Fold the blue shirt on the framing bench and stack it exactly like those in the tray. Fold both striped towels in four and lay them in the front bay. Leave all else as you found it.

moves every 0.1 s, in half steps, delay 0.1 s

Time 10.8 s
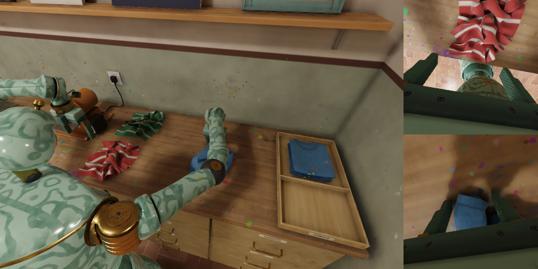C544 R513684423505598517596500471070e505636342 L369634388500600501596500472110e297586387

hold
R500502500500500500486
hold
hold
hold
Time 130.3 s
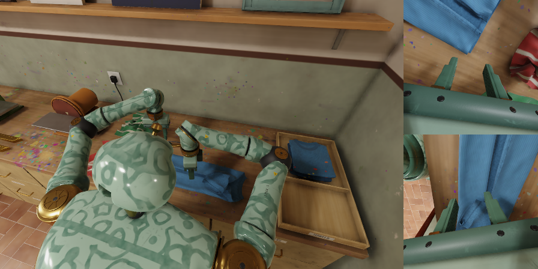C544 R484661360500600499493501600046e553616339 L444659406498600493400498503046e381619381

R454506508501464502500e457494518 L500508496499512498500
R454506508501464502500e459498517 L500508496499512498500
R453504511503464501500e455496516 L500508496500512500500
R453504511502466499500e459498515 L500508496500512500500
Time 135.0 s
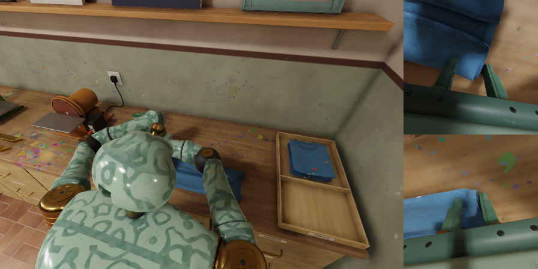C544 R438684372509600497405509529030e500626347 L446684402506599489404509528046e378641379

R504502498500500500490 L506500498
R504504498501500502493 L506498498500500500490
R505504496 L504498498500500500490
R505504496500500500494 L504500498500500500495
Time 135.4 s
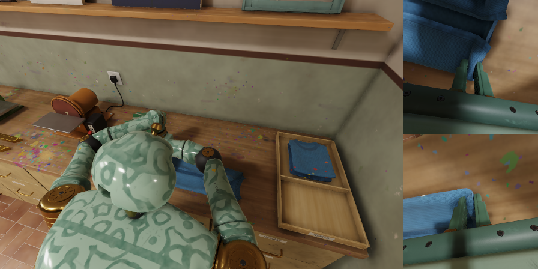C544 R439684371509600498405509528014e501626347 L447684402506599489404509528013e379641379

R506504498 L506500498
R506504498 L505500496500500500495
R506504498 L506500498
R506504498 L506500498
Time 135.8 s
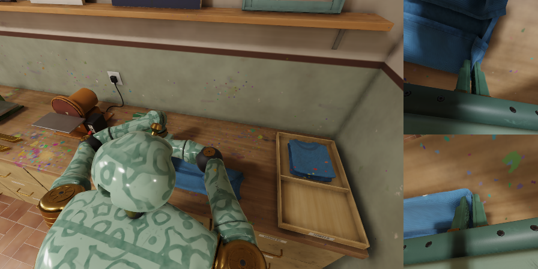C544 R440683371509600498405509529008e502626347 L448684402506599489404509528005e380641379

hold
R504504498
hold
hold
hold
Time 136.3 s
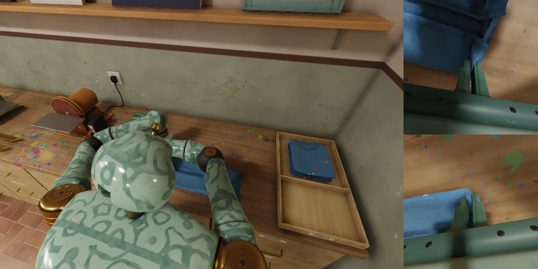C544 R440683371509600498405509529008e503626347 L449684401506599489404509528005e380641379

hold
R506486498500500504500 L504482498502500504500
R511468495502500510500 L509464496502500506500
R513456495503500514500e542492507 L512452493503500507500
R512454493503500512500e538492504 L512452493503500507500
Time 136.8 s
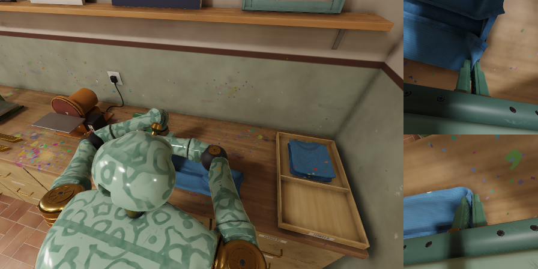C544 R442679371504600499404505529007e506625348 L450680401504599490404506528005e381638380

R514458492503500507500 L516456491500500506500
R520462492502500506500 L520460492500500504500
R524464490500500504500 L522462491
R523464493500500504500 L523462493502500504500
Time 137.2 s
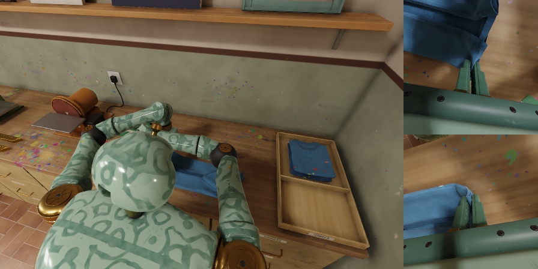C544 R445671369498600501404498528007e514622349 L453671400500600491404502528005e386631382

R521464493502500504500 L522464491502500504500
R520466492502500504500 L521466489502500504500
R514476492 L514478492
L506490498
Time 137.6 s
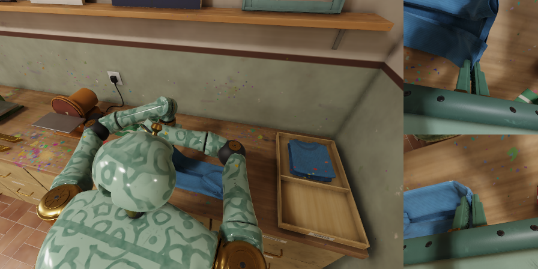C544 R450664368495600501404495528007e520619348 L458664398497600492404500528005e391624383

hold
hold
hold
hold
hold
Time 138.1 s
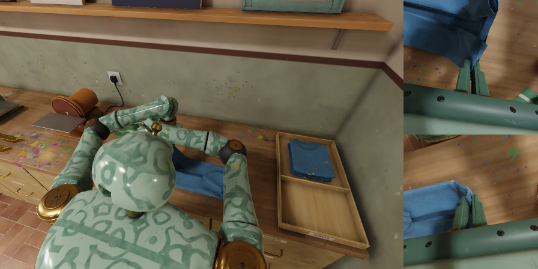C544 R450664368496600501404495528007e521618348 L458663398497600492404500528005e392623383

hold
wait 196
R518484492501502502500 L517484493
R536470487501506502500 L533470486
R548462485501506502500 L545462484501500497500
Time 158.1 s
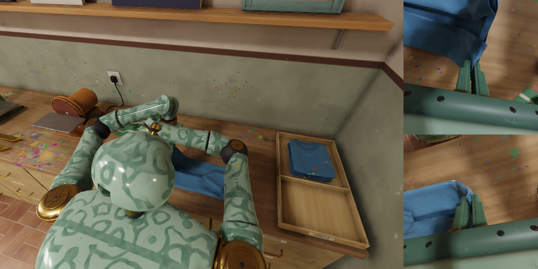C544 R452662367495600502405495529007e523618348 L460662397498600491404500528005e393622383

R547462483499506503500e548490491 L543462484
R545462484499506503500e550494490 L541462485
R548464485499506503500 L543464484501500497500
R555472482502504504500 L553472481
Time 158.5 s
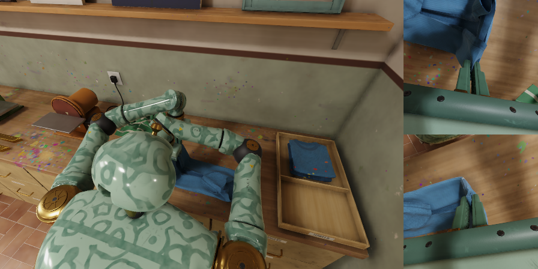C544 R462654364493600502406493534007e533615346 L469654394499600492404501528005e400616383

R559480480502502506500 L560480477501500497500
R564484476501502508500 L564484476501500497500
R564484478501502508500 L564486478
R564484478501502508500 L564484478500500496500
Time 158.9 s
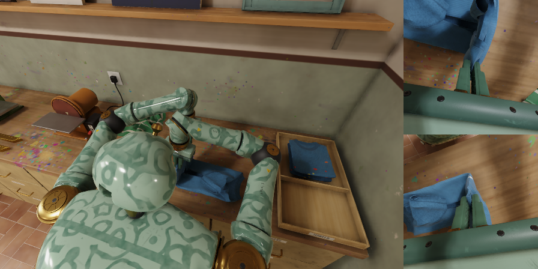C544 R474650360488599504407487535007e546615342 L482650390501600492404503528005e411613382

R563486479501502508500 L564486476
R558498478500502506500e561520464 L556496479
R553508481502500506500e555526465 L551508481501500497500
R547514483500500506500e550528464 L547516483
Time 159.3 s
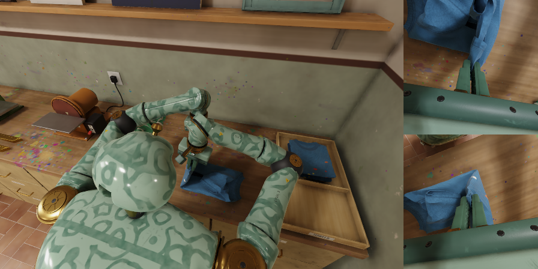C544 R487649355482598505409482536007e561617335 L494648386502600492404504528005e423611380

R548514485500502506500e548528463 L547516483501500497500
R550514484500502506500e548526459 L549514482501500497500
R549514482502502506500 L549514482
R547514483502500506500 L549514482501500497500
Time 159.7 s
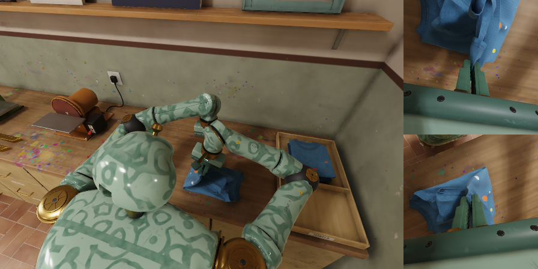C544 R497652352478597506410477537007e571623327 L504652383504600493404506529005e431613377

R547516483502500506500 L547516483
R543522484500502506500 L543522484501500497500
R540528486500502506500 L540528486501500497500
R538532487500502506500 L537532485500500496500
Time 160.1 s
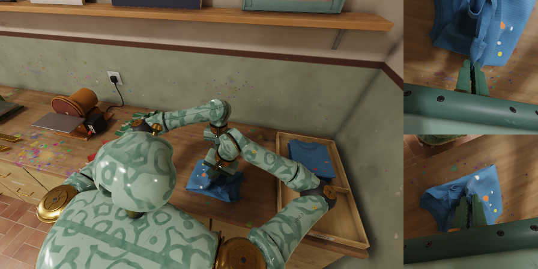C544 R507656349473596508411472537007e581628316 L514656380505600493404507529005e441616373

R538532487502502506500 L538532487
R537532485502502506500 L538532487501498497500
R538532487502500506500 L536532487501500497500
R532534489500500506500 L530534488501500497500
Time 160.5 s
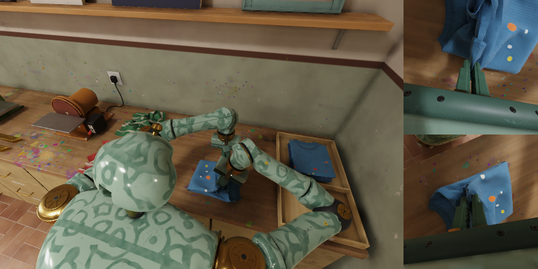C544 R514663346469595509413468538007e587633304 L522663377507600493404509528005e447620369

R524534490500502506500 L526534489501500497500
R522534491502502506500 L522534491
R520532492 L520532492501500497500
R513520495501500502500 L513520495
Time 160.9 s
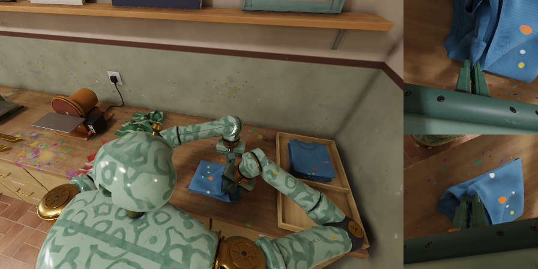C544 R520670345465593510415464538007e591637293 L527670375508599493405510528005e452625365

L504508498
hold
hold
hold
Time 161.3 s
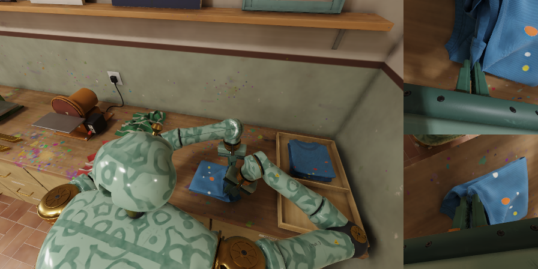C544 R521672344465593510415463538007e592638290 L528672375509599494405510528005e453626364

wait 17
R503508497 L501506497499500498500
R507514497 L506514498498500496500
R509518496 L506518498498500494500
R509516496 L506516498498500496510
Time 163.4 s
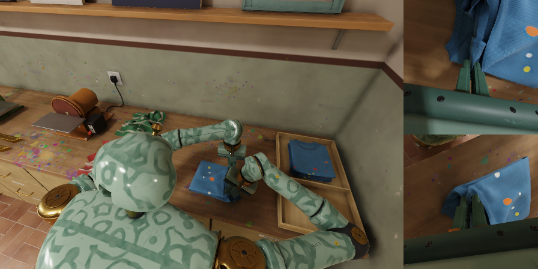C544 R522674344465593510415464538007e592638289 L529674375510599493405511529005e453628365

R505512496 L502510499501500497504
R501504497500500500508
R500500500 L499500498499500498505
R500498500 L499500498500500500505
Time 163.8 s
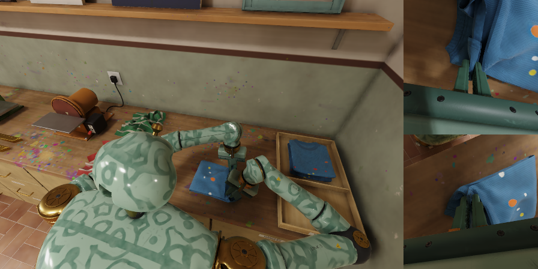C544 R523676343465593510415463538007e592639287 L530676375512599493405513528008e452629365

L500500500500500500500
hold
L499498498
L499498498
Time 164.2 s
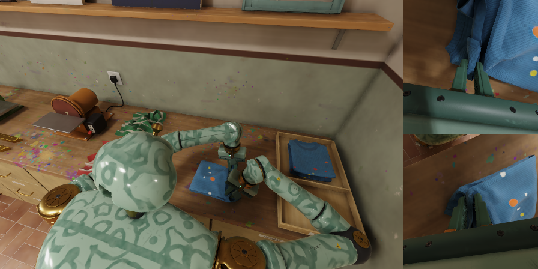C544 R523676343465593510415463538015e592639287 L530676375512599493405514528013e453630365

hold
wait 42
R500500500500500500507 L499498498500500500507
hold
hold
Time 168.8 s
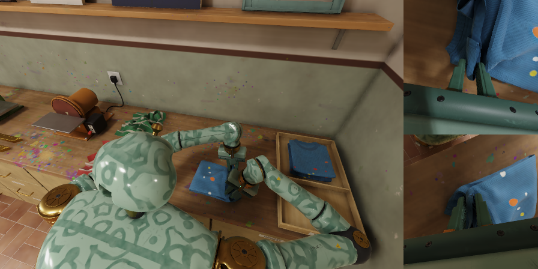C544 R523676344465593510415463538022e592639287 L530676374512599493405514528020e453630365

R499498498 L500500500
hold
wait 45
R501500497 L501498497
R511498495499500498500 L511498495500498494500
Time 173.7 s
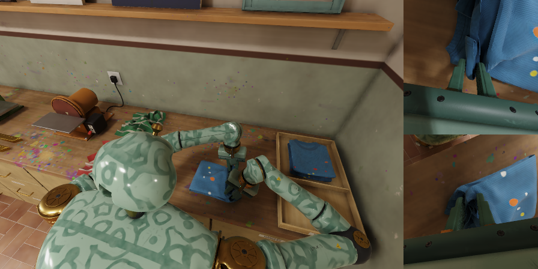C544 R523676343465593510415463538022e592639287 L530676375512599493405514528020e453630365

R522498491498500496500 L522498491499498487500
R529496490500500494500 L528498489498500484500
R528498489500500494500 L529496490498500484500
R529498490498500494500 L529496490499500483500
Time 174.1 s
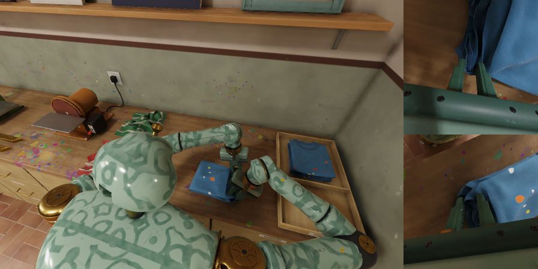C544 R528676342467594510414466538022e593637284 L534676373520598492406522528020e453631365

R527496491497500493504 L526494489499498483504
R521482493495502489500 L518482492499500487500
R513466495495506487504 L509466496499500492506
R509458496495508487500 L506458498498500494500
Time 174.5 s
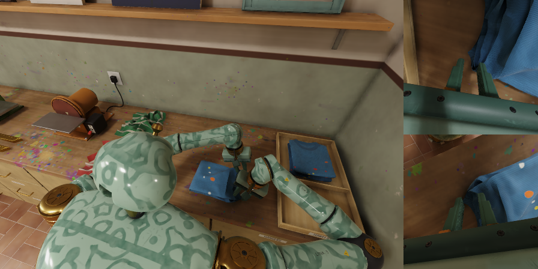C544 R533674340473596508413472540030e594635282 L539674372530595491409531527031e452633365

R509460496495508487500 L501458497
R513464501493516488500 L479464507498496501500
R516468507494526490503 L456468518500494506503
R515470509494532492500 L439472525501492508500
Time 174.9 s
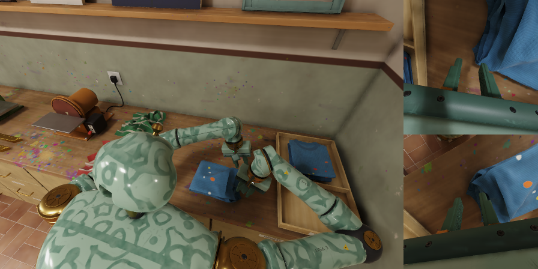C544 R536666340482598506415482550033e593631286 L537666372531595491409532525034e451629366

R516472508494532492500 L439470525502492510500
R516472508494532492500 L438472523500492511500
R517472510494532492504 L438472523500494511503
R516472508494532492500 L438472523500494511500
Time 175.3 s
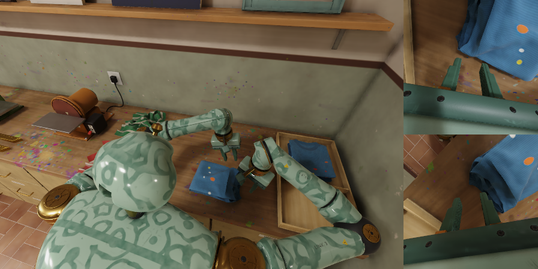C544 R539660342489599505428488569037e593628290 L525660378525596493406526520037e442625373

R516472508494532492500 L439470525501492513500
R518472506494532492500 L439470525501492513500
R518472508494532492503 L439472525500492511504
R516470508492530492500 L440472523500492511500
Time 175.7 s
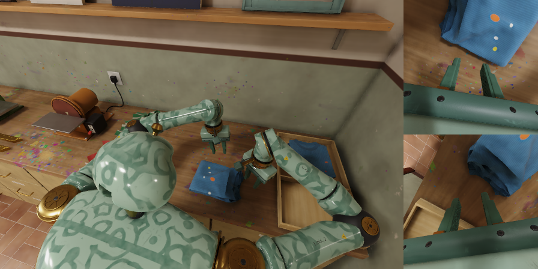C544 R543654344496600503446495584040e592624293 L512654383518598495403519515041e434619377

R514472507494528492500 L444472521500494511500
R510482503498520494500 L464482513500496506500
R504492500499508498500
L497498499
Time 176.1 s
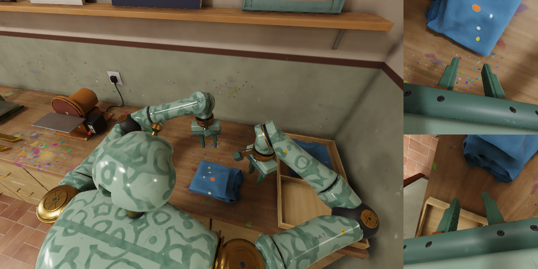C544 R545650345500600500461500592040e591620295 L503650386514599496402514511040e427615379

hold
hold
hold
R502502504500494500500 L486502493501484502500
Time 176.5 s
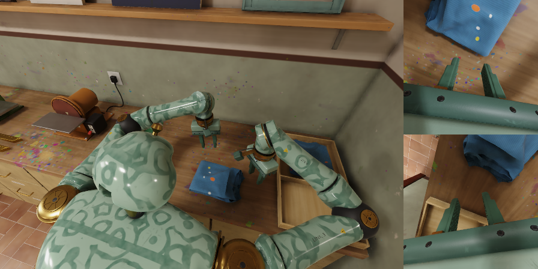C544 R545650345500600500460500592040e591620295 L503650386513599496402514511040e426614379

R503504507498490501503 L473504487501468502500
R502504510498488501500 L463504485501462502500
R502502510498488501500 L463504485498462501503
R505504511498488501500 L463504485498462501500
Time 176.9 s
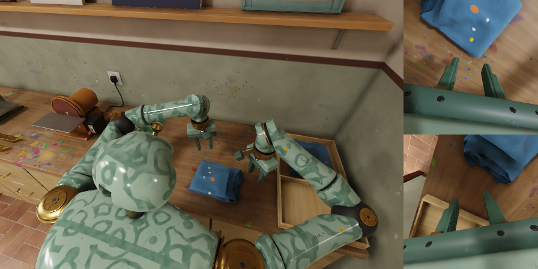C544 R546650347499600499454501589043e591620296 L497651384513599500401513490041e421613380

R505504511498488501500 L464502487499462503500
R504504509498488501500 L464502487499462503500
R504504509498488501503 L463504485499462503500
R504504509498488501500 L463504485501462502500
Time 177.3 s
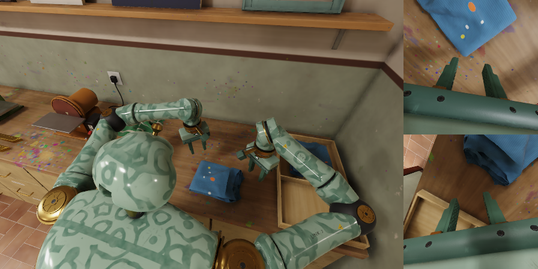C544 R547651349499600497447502585043e590619297 L490651381512599502408512463043e413609381

R505504511498488501500 L463504485501460502503
R504504509498488501500 L463504485499460503500
R504504509498488501500 L463504485499462503500
R505504511498488501500 L463504485499462503500
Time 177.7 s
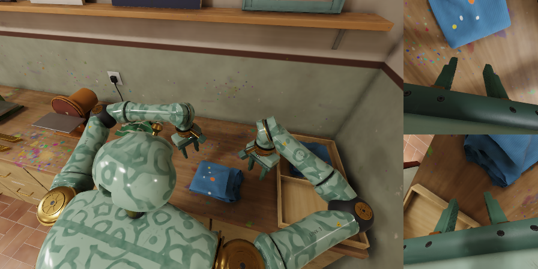C544 R548652351498600495440503580046e589619299 L484652379511599506420512442046e406605381

R505504511498488501500 L463504485499462503500
R504504509498488501503 L463502485501462502500
R504504509498488501500 L463502485501462502503
R504502509498488501500 L463504485499462503500
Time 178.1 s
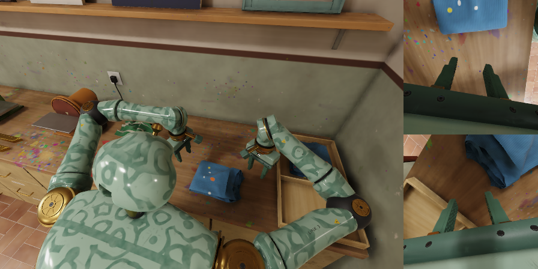C544 R549654354498600493433504574049e589618300 L475653375508599509441512420046e400600380

R505502511498488501500 L463504485499462503500
R505504511498488501500 L463504485501462502500
R504504509500490500500 L464502487501464502500
R502502504500494500500 L477502490498476501500
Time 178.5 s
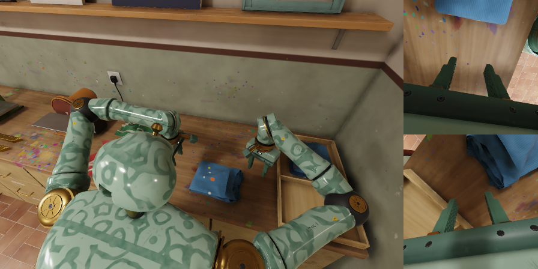C544 R550654356498600491426504568049e588618302 L468655372504599510465511407049e395595377

L491500495
hold
hold
R487502510498496501500 L506502493501486497500
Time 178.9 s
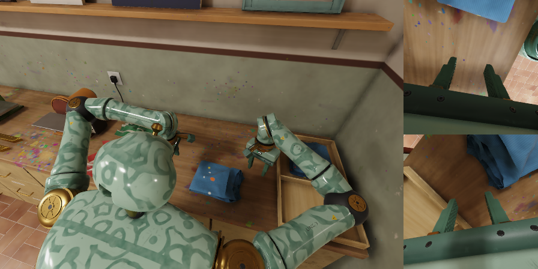C544 R550655357498600491425504566049e588618302 L466655371503599510472510404049e393593377

R472508522496492502500 L512508487502470495500
R466510527494492500500 L515510483501462493500
R466510527496492500500 L515510483501462491500
R466508527496490502500 L515508483501464491500
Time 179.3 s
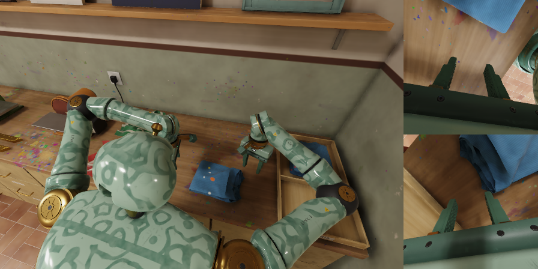C544 R545656361498599488422506563049e585618308 L468656369505599511493512401049e395592376

R466510527496490502500 L515510483501464491500
R468510526496492502500e475508539 L515510483501462491500
R468510526496492500500e471506540 L515510483501462491500
R468510526496492500500e470504538 L515508485501462491500
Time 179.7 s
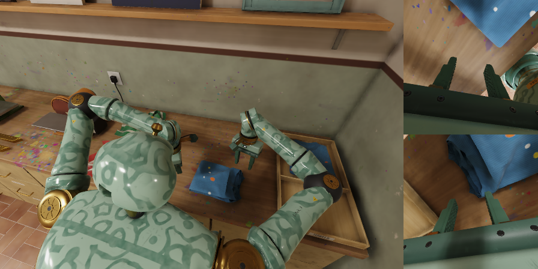C544 R538658367498599485418507557049e580618316 L471659366508599514520512403049e398589375

R467510524496492500500 L513508484499464492500
R467510524496492502500 L513510484499462492500
R466508527496490502500 L515510483501462491500
R466508527496490502500 L515510483501462493500
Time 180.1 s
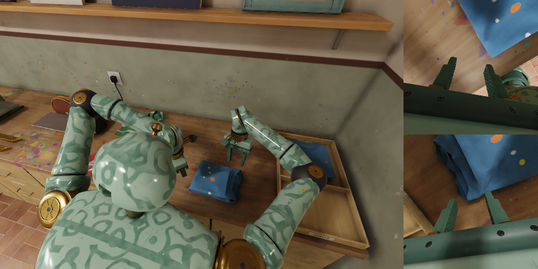C544 R531661373499598481415509552049e573618324 L474661363510598516546510412049e402585373

R466510527496492502500 L513510484501464491500
R459514521496492500500 L514512488498466490500
R449518517496490500500 L515518489498466490500
R443518513497488499500 L516520491498466490500
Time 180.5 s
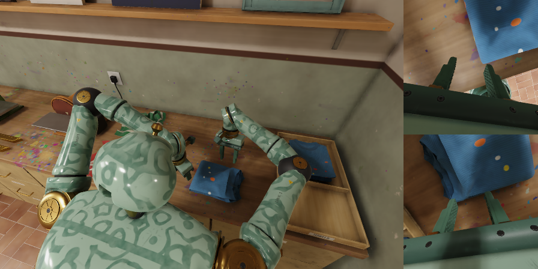C544 R523663378500597477412511546049e566618331 L478663360511598518568506427049e407582370

R443518513498488501500 L513520490497468488500
R443518513496490502500e454516530 L513520490497468488500
R443520513496490502500e450518531 L513520490497468488500
R443520513496488502500 L515520489495468489500
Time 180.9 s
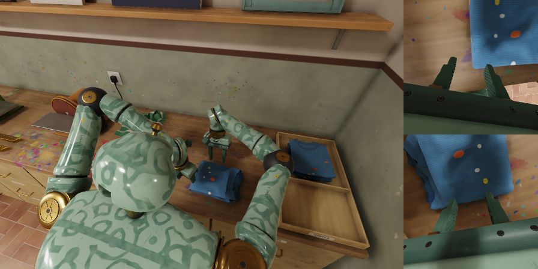C544 R511667381501597474408511538049e556620338 L481668358515597520583499445049e412581369

R443520515497488499500 L515520489495468489500
R443520515497490499500 L514520492497466488500
R447518513498490501500 L514518492497468488500
R466510507498494501500 L508512494499480492500
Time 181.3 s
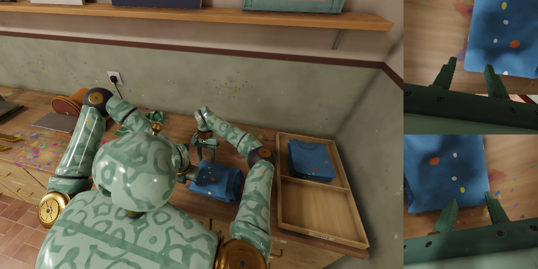C544 R501671384504596472406513531049e545622343 L484672357517596521593491464049e417581368

R487502501 L503504497
L501498497500500500500
hold
hold
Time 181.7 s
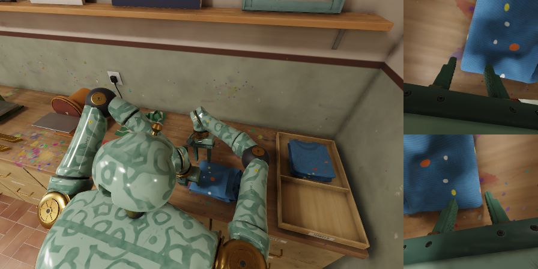C544 R497673385504596471405513529049e540622345 L485673356519596521595488472049e419580367

R500514500 L499514498
R499528498 L502528499
R499534498 L504534498
R500532500 L502532499
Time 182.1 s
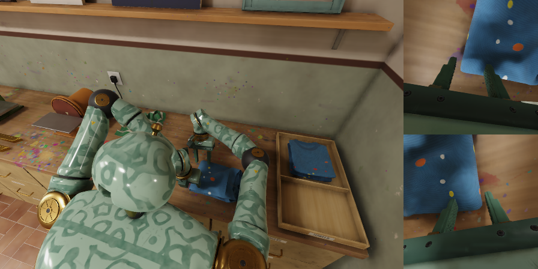C544 R497676385504596471405513529049e540624345 L485676356519596521595488472049e421582368

R499524498 L501524497
R499518498 L501518497
R499514498 L500514500
R500512500 L500512500
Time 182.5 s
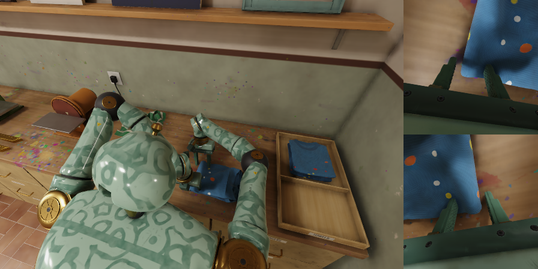C544 R497682385504596471405513529049e540628345 L486682355519596521595488472049e424585369

L499508498
R500504500
hold
hold
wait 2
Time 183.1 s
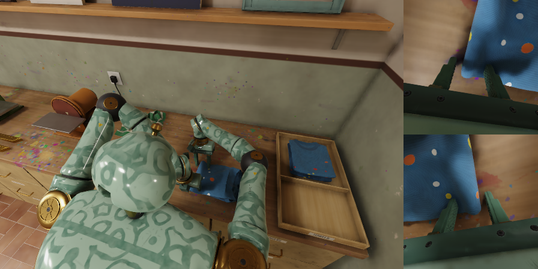C544 R497682385504596471405513529049e540628345 L485683355519596521595487472049e424586369

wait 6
R502504499500500500491 L500500500501500502491
R504504498500500500483 L502500499501500502482
hold
R502504499501498502490 L502502499500500500490
R504504498501500502490 L502502499500500500490
